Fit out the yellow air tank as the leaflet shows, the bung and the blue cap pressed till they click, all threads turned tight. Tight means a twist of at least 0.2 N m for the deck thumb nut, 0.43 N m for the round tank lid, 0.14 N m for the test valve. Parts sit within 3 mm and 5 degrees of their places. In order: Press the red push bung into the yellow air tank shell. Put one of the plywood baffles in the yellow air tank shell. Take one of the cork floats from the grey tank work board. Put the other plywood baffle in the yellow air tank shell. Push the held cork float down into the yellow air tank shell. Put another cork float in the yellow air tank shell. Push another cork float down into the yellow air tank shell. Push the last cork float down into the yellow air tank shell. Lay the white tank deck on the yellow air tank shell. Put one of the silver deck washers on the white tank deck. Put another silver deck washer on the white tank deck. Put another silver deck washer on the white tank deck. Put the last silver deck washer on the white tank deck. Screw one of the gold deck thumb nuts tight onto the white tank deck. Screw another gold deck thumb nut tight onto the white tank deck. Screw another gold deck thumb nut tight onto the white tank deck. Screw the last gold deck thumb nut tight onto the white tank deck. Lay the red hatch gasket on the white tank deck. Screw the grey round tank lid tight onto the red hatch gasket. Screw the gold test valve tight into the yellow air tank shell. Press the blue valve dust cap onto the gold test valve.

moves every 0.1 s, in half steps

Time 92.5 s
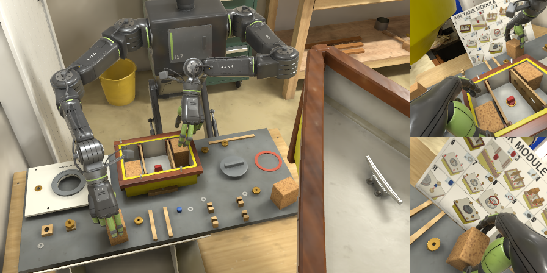C544 R435748416500600500535500406071t515504625i524590626m506588625r490541566l479539559e393693507 L482733493470595493476499597078t515500625i524407626m507407625r490460566l479461560e567682527

Rt500504500i500496500m500495500
Rt500504500i500496500m501500500
Rt500499500i500496500
Rt500502500i500499500m500498500
Rt500510500i499496500m500494500r500500498l500500499
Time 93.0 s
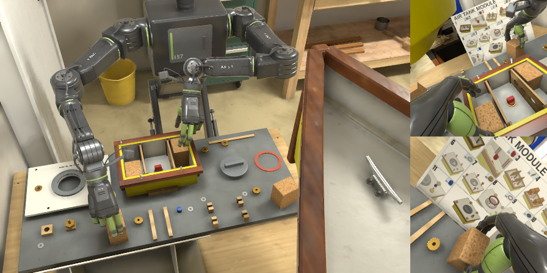C544 R435748416500600500535500406068t515504624i524587626m506587625r490541566l479539559e393693507 L482733493470595493476499597078t515500625i524407626m507407625r490460566l479461560e567682527

Rt500519499i499493500m499491499r500500497l501500497
Rt501520499i499492500m500491499r500500497
Rt501520499i500490500m500489499r500500497l501501497
Rr500500497
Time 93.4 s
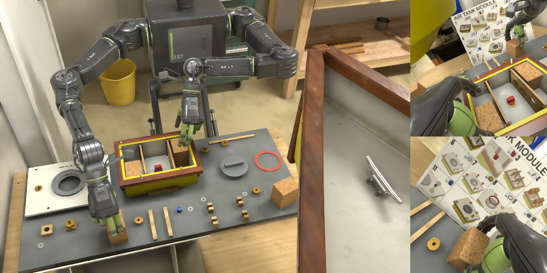C544 R435748416500600500535500406065t515506624i524586626m506586625r490540562l479540556e393693507 L482733493470595493476499597078t515500625i524407626m507407625r490460566l479461560e567682527

Rm500489498r500500497l500500498
Rr500500497l500500498
R501492504 L501486502
R502478506t501521498r500501497l500501498 L500462503e498476501
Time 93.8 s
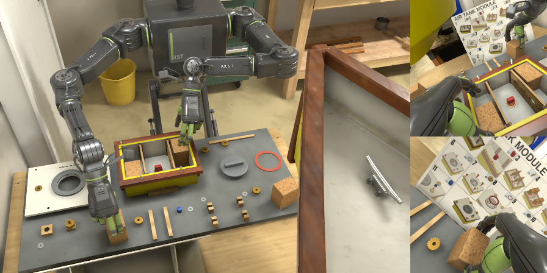C544 R435747417500600500535500407065t515506625i524586626m507586625r490540559l479540553e393693507 L482731493470595493476499597078t515500625i524407626m507407625r490460566l479461560e567682527

R504460512 L501446504e500466503
R503444522 L501446504e498466504
R502430530r499501498l500501499e476468512 L502460503
R502418538500502500500
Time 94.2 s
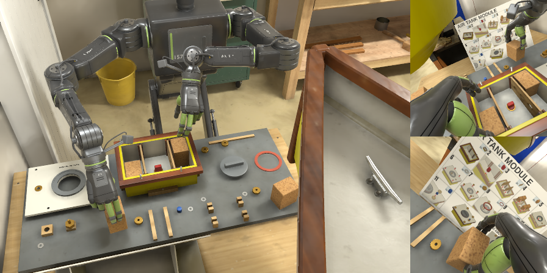C544 R435735421500600500535500406065t515506624i524586626m507586625r490542557l478542552e389688509 L482721493470595493476499597078t515500625i524407626m507407625r490460566l479461560e567675527

R504420537
R505440531501502502500
R504462519 L501498502
R501482509
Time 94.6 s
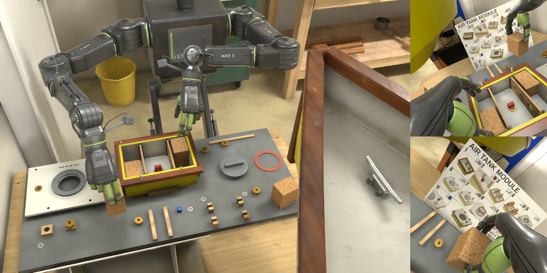C544 R436724426499600500534500406065t515506624i524586626m507586625r490542556l478542551e385683512 L482722493470595493476499597078t515500625i524407626m507407625r490460566l479461560e567675527

hold
hold
B500501501
B499505510
B498512527
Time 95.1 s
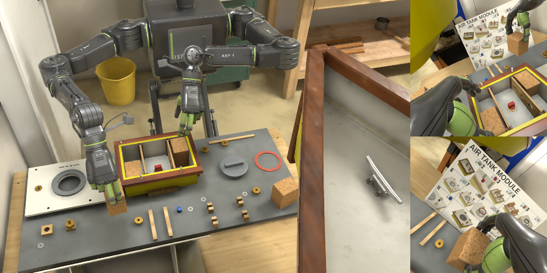C544 R438724426500600500535500406065t515506624i524586626m507586625r490542556l478542551e387682511 L483722493471595493475499597078t515500625i524407626m507407625r490460566l479461560e568675529

B497520544
B496527556
B495530561
B495529560
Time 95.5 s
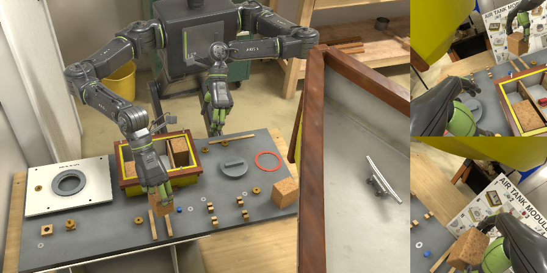C544 R476724425499600500549500413065t515506624i524586626m507586625r490542556l478542551e412682502 L510722499472595489461499592078t515500625i524407626m507407625r490460566l479461560e588675547

B495524552
B497517536
B498508519
hold
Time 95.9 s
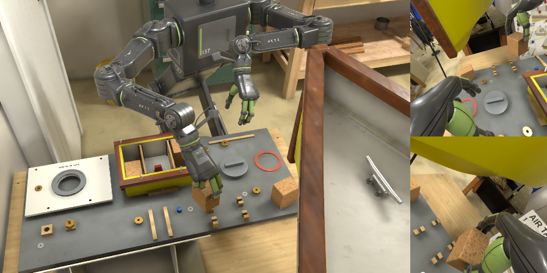C544 R503723430499600500559500419065t515506624i524586626m507586625r490542556l478542551e430682497 L529721507473595485450499587078t515500625i524407626m507407625r490460566l479461560e600674562

hold
hold
hold
hold
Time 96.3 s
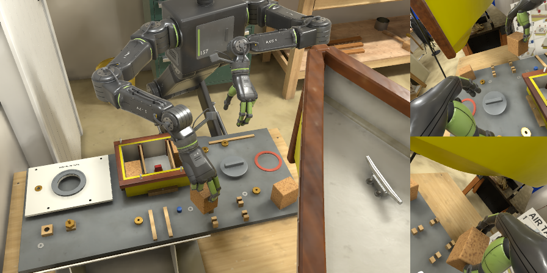C544 R502724429500600500559500419065t515506624i524586626m507586625r490542556l478542551e430682497 L527722506473595486450499587078t515500625i524407626m507407625r490460566l479461560e600675562

hold
hold
hold
hold
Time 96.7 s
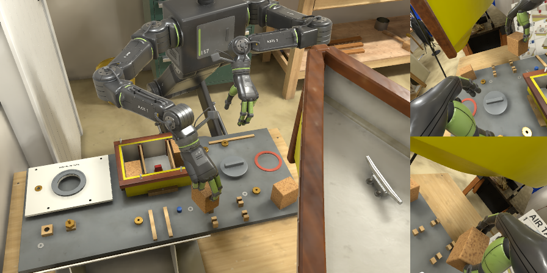C544 R502724429500600500559500419065t515506624i524586626m507586625r490542556l478542551e430682497 L528721506473595485450499587078t515500625i524407626m507407625r490460566l479461560e600675562

R484488519500502500500
R465478537500504500500
R443468552500510500500
R430464564500514500500
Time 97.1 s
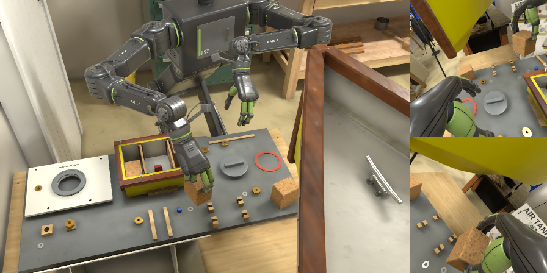C544 R495720435500600500556500417065t515506624i524586626m507586625r490542556l478542551e421682501 L528722506473595485450499587078t515500625i524407626m507407625r490460566l479461560e600675562

R421464569500514500500
R418470572500514500500
R417478573503516500500
R418484574503516500500
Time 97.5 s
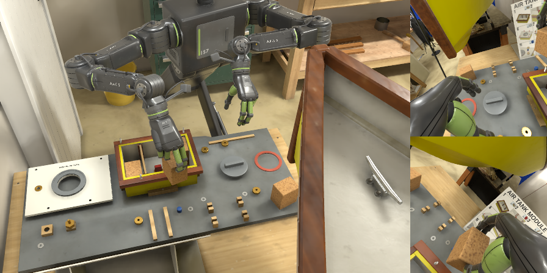C544 R477714450500600499546499411065t515506624i524586626m507586625r490542556l478542551e404683513 L528721506473595485450499587078t515500625i524407626m507407625r490460566l479461560e600675562

R416492575501516502500
R414500577500516500500
R416506575502516499500
R417510573503514500500
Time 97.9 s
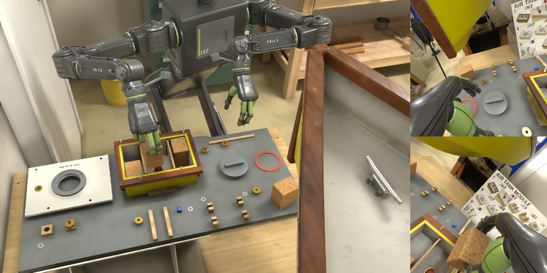C544 R459714466500600499535499406065t515506624i524586626m507586625r490542556l478542551e389686531 L528721506473595485450499587078t515500625i524407626m507407625r490460566l479461560e600675562

R423512568503514500500e456526591 Le499502498
R433512561503512500500
R447510549501510502500
R460508537501506502500
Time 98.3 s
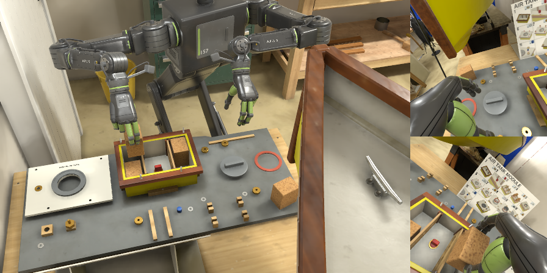C544 R444717479500600500526500403065t515506624i524586626m507586625r490542556l478542551e381691549 L528721506473595485450499587078t515500625i524407626m507407625r490460566l479461560e600675562

R472504527
R481502518
R490500510
Rt502520499i498491500r500501500
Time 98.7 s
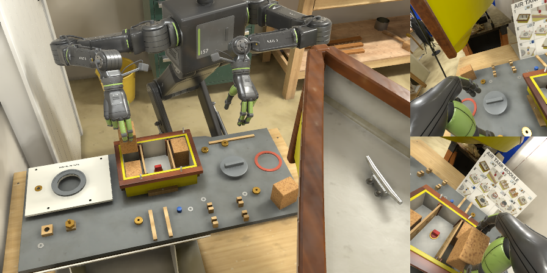C544 R439718483500600500525500403065t515506624i524586626m507586625r490542556l478542551e380692556 L528721506473595485450499587078t515500625i524407626m507407625r490460566l479461560e600675562

hold
hold
hold
hold
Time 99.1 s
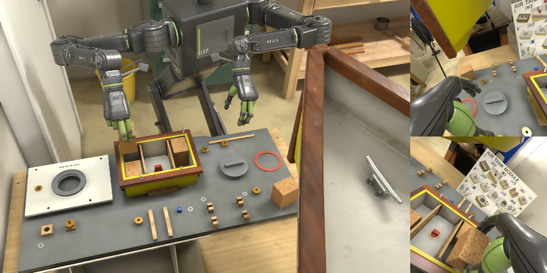C544 R439718482500600500525500403065t517506624i523586626m506586625r490543556l478542551e380692556 L528721506473595485450499587078t515500625i524407626m507407625r490460566l479461560e600675562

R501502502
R503506500499500498500
R503508500t500521498i500490499
R503508500
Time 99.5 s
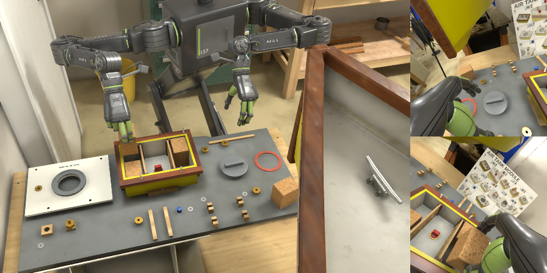C544 R439720482501600500525500403065t516506624i523586626m506586625r490543556l478542551e380692557 L528721506473595485450499587078t515500625i524407626m507407625r490460566l479461560e600675562

R503508500
R503508500
R503508500500500497500
R501510502
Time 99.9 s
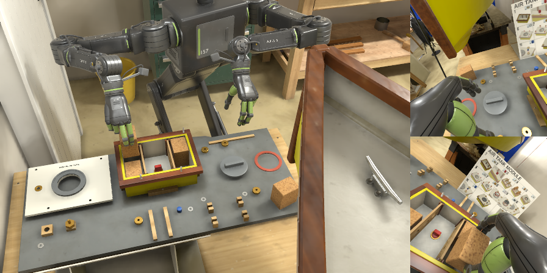C544 R439723482502600500525500403065t516506624i524586625m507586625r490543556l478542551e380692557 L528721506473595485450499587078t515500625i524407626m507407625r490460566l479461560e600675562

R501508502t499521499
R501508502
R501508502
R501506502
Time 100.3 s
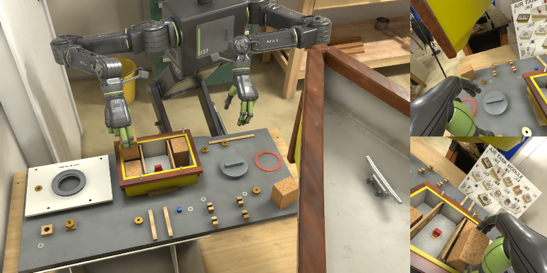C544 R439725482502600500525500403065t515506624i524586625m507586625r490543556l478542551e380692558 L528721506473595485450499587078t515500625i524407626m507407625r490460566l479461560e600675562

R502506503e500510503
R502508503e500510503
R501506502e500502503
R501506502
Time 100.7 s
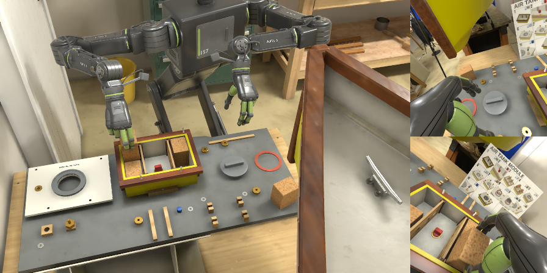C544 R439727482502600500525500403065t515506624i524586625m507586625r490543556l478542551e380693558 L528721506473595485450499587078t515500625i524407626m507407625r490460566l479461560e600675562

R501508502
R501508502t502521499i499491500
R501504502
hold
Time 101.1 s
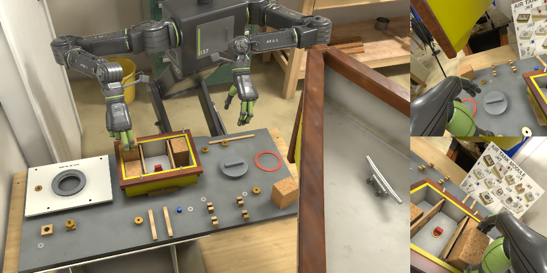C544 R439729482502600500525500403065t516506625i523586625m507586625r490543556l478542551e379693559 L528721506473595485450499587078t515500625i524407626m507407625r490460566l479461560e600675562

hold
R502514503
R502532503
R501536502
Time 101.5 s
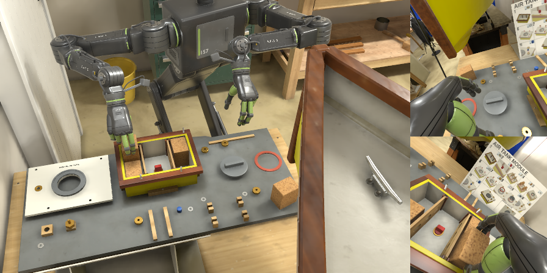C544 R440734482502600500525500403065t516506625i523586625m507586625r490543556l478542551e379692559 L528721506473595485450499587078t515500625i524407626m507407625r490460566l479461560e600675562

R501534502
R501526502
R500518503
R501512502
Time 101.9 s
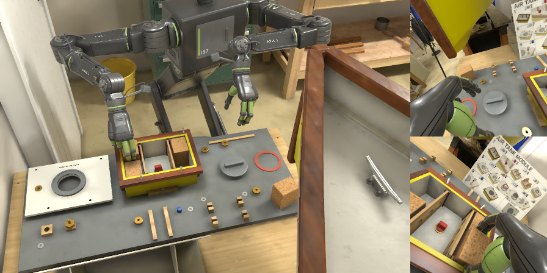C544 R439740482502600500525500403065t516506625i523586625m507586625r490543556l478542551e379692560 L528721506473595485450499587078t515500625i524407626m507407625r490460566l479461560e600675562

R501508502t500516499i500493500m500492499
R502504503t500505500i500498500m500497500
Rt500499500i500501500m500501500
Rt500497500i500503500m500503500
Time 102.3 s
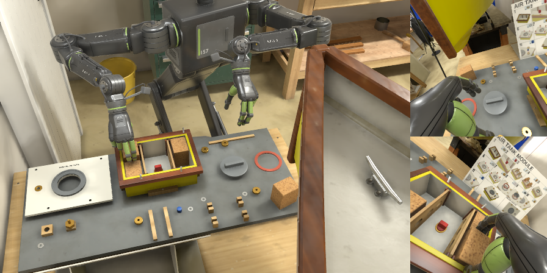C544 R440741482502600500525500403068t515504624i524587625m507587625r490543556l478542551e379692560 L528721506473595485450499587078t515500625i524407626m507407625r490460566l479461560e600675562

Rt500495500i500505500m500505500
hold
hold
Rt500498500
R501496502
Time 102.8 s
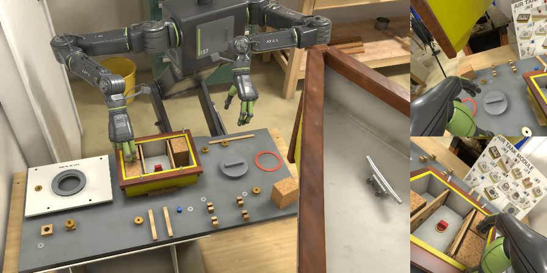C544 R439741482502600500525500403077t515500624i524592625m507591625r490543556l478542551e379692560 L528721506473595485450499587078t515500625i524407626m507407625r490460566l479461560e600675562

R501484502
R501472502t500501500i500501500m500501500r500500501l500500501e502508499
R501464502t500502500r500499502l501498503
R501464502r500498506l501497504
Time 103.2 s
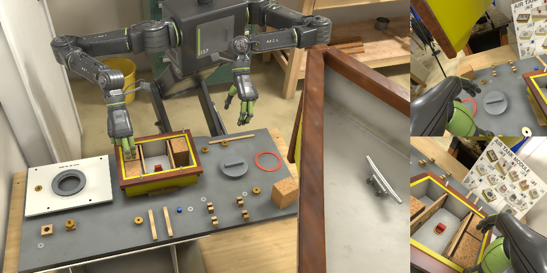C544 R439735482502600500525500403077t515501625i524592625m507592625r490542558l479541553e379693560 L528721506473595485450499587078t515500625i524407626m507407625r490460566l479461560e600675562

R501476502r500499504l500498505
hold
R501496502r500500502l500500503
hold
R506496501r500499504l501500502 L503498505
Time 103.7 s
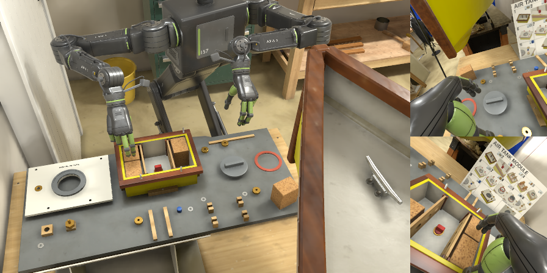C544 R439733482502600500525500403076t516501625i524592625m507592625r490541563l478539558e379692560 L528721506473595485450499587078t515500625i524407626m507407625r490460566l479461560e600675562

R527496493500498497500t500505500i500498500m500497500l501500501 L517500515502506496500
R553494485501496492500t499503500i500497500 L533502526504516492500
R582490477506492484500t500507500i500496500m500496500r500501500 L548502537506530484500
R603488472508490477500t499500500i500500499m499500500r500500501 L555504544508542477500
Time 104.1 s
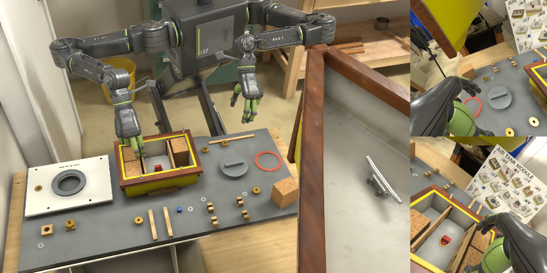C544 R450732479508600502528500404069t515505625i524589625m507589625r490540566l479539559e381691550 L534722511478597491461500592078t515500625i524407626m507407625r490460566l479461560e606674568

R612488468508490473500t500499500i500500499 L558504548508546473500e547480553
R611490467508490473500i500501500m500501500 L554504546506544474500
R609490468508490473500i500500501 L543502538502536479500
R612490468509490472500 L534502532501528484500
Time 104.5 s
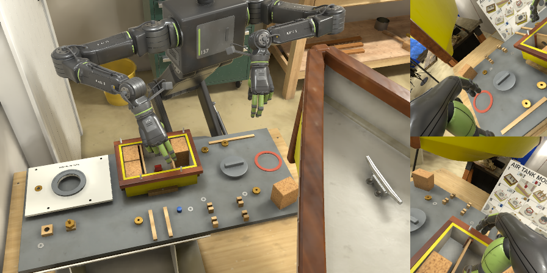C544 R475730471527596510535500407070t515505625i524590625m506590625r490540567l479539559e389687531 L546723521495600499492501600078t515500625i524407626m507407625r490460566l479461560e616672579

R612488468511490473500 L531502527500518490500
R611490467511490473500 L530502525501508494500
R612490466512490472500e567488429 L520500518
R611490467511490473500e571488434
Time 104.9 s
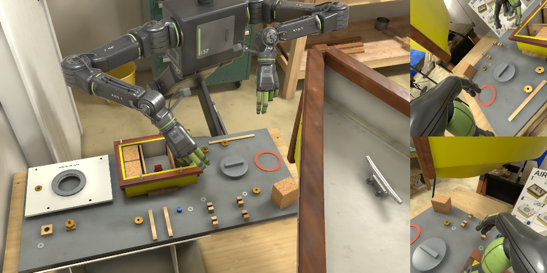C544 R500729464544587522543501410070t515504625i524590626m506590625r490540567l479539559e402685514 L551724525500600500501500600078t515500625i524407626m507407625r490460566l479461560e620672586

R609488468511490473500
R609490468512490475500
R608498469509494482500
R604508471504496488500
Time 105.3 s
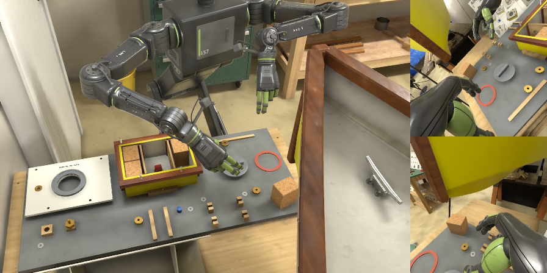C544 R522727458555577532549501413070t515504625i524590626m506590625r490540567l479539559e420685502 L551724525500600500501500600078t515500625i524407626m507407625r490460566l479461560e620672585

R605524473
R604536471r500500499
R601542474
R592540475e601522481
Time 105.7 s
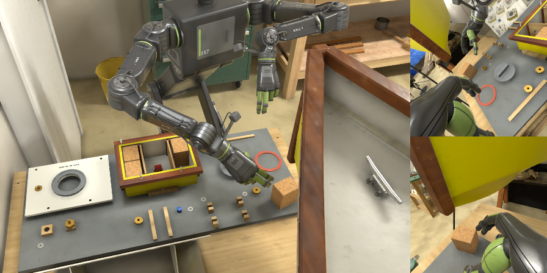C544 R547734451558574534551500414070t515504625i524590626m506590625r490540566l479539559e442690494 L551724525500600500500500600078t515500625i524407626m507407625r490460566l479461560e620672585

R574532480
R553522485
R536516489
R525508495
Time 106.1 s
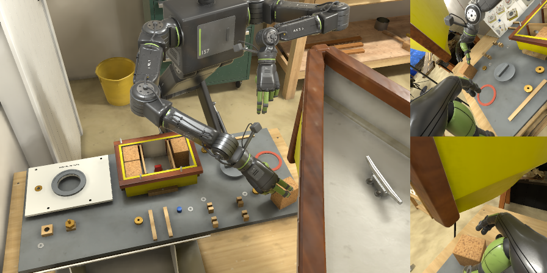C544 R561740447558574534550500414070t515504625i524590626m506590625r490540566l479539559e457694492 L552724525500600500501500600078t515500625i524407626m507407625r490460566l479461560e620672585

R512504499
hold
R498498501
hold
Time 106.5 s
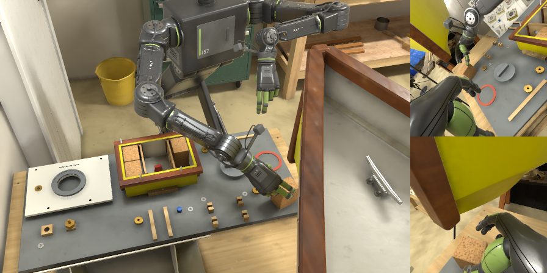C544 R562741447558574533550500413070t515504625i524590626m506590625r490540566l479539559e458695493 L551724525500600500501500600078t515500625i524407626m507407625r490460566l479461560e620672585

R502500503
R512510506500502500500
R521520510
R518528509500502500500
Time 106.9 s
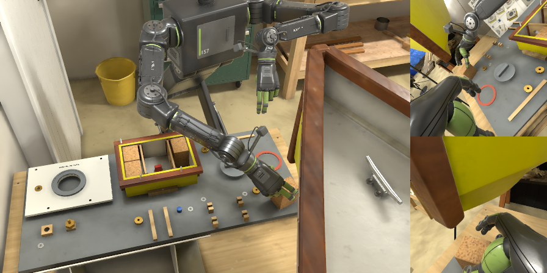C544 R565745448558574533549500413070t515504625i524590626m506590625r490540566l479539559e461696493 L552724525500600500500500600078t515500625i524407626m507407625r490460566l479461560e620672585

R512532506
R503526505500502500500
R500516503
R500508503
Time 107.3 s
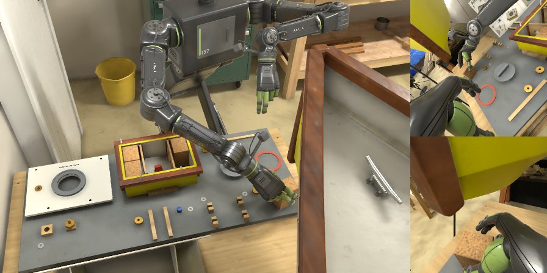C544 R566750448558574533548500413070t515504625i524590626m506590625r490540566l479539559e463699493 L552724525500600500500500600078t515500625i524407626m507407625r490460566l479461560e620672585

R500500503
hold
Rt500504500i500496500m500495500
hold
Rt500504500i500496500m500495500
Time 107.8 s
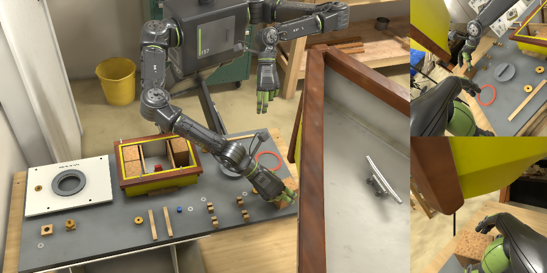C544 R566750448558574533548500413063t515508625i524586626m506585625r490540566l479539559e463699493 L552724525500600500500500600078t515500625i524407626m507407625r490460566l479461560e620672585

Rt500504500i500496500m500495500
Rt500504500i500496500m500495500
Rt500504500i500496500m500495500
Rt500504500i500495500m500495500
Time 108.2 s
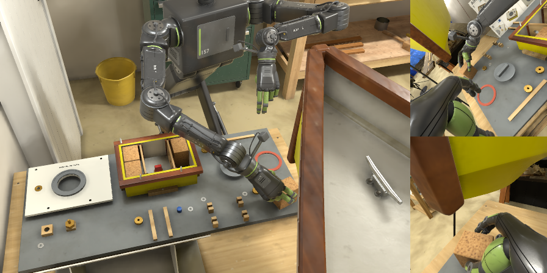C544 R566750448558574532548500413054t515512625i524581626m506579625r490540566l479539559e463699493 L552724525500600500500500600078t515500625i524407626m507407625r490460566l479461560e620672585

Rt500504500i500495500m500495500
Rt500499500i500495500m500499500
Ri500494500
Rt500505499i500498499m500497499
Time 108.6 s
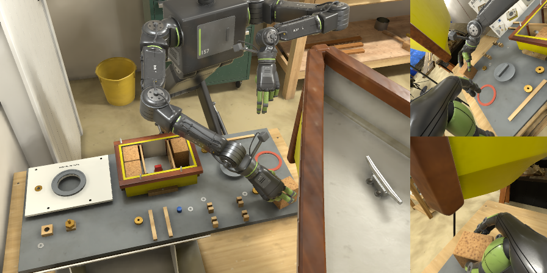C544 R566750448558574532548500413051t515511625i524576626m506578625r490540566l479539559e463699493 L552724525500600500500500600078t515500625i524407626m507407625r490460566l479461560e620672585

Rt501514498i499496499m500494498r500501498l500500498
Rt501521497i499494499m500491498r500500497
Ri499492499r500500497l501500497
Rt501520498i499490499m500489498r500500497
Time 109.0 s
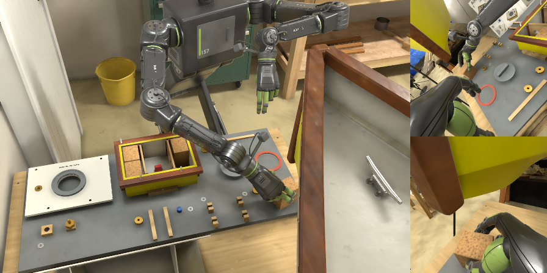C544 R566750448558574533548500413048t515514624i523577625m506577625r490540563l479539557e463699493 L552724525500600500500500600078t515500625i524407626m507407625r490460566l479461560e620672585

Rt501519497r500500497l501501498
Rr500500497l500500498
Rt501520497r500500497l500500498
hold
R500496503r500501497l500501498
R494484502
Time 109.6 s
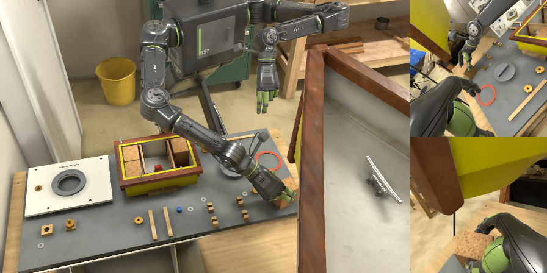C544 R566750448558574533548500413048t515514624i523576626m507577625r490541558l479540553e463699493 L552724525500600500500500600078t515500625i524407626m507407625r490460566l479461560e620672585

R486472500
R463460499r499501499l500501499e465472495
R440454501
R416442498
